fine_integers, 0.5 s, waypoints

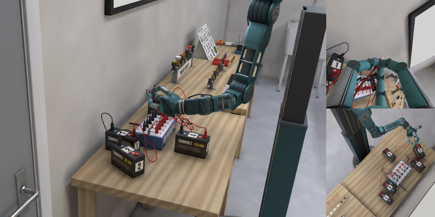R 458 237 330, 83 -55 7, -52 -72 46, 4, tips 0 -14 151, 3 2 149, -12 7 151. Base. Camera 20 1632 888, 25 -89 -39, -95 -30 6
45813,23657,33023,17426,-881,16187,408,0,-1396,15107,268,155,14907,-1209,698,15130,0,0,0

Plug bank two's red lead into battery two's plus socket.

47291,32162,26099,17583,1145,16808,0,-100,-232,14496,-101,-227,14617,-2,-606,14217,16,0,-1
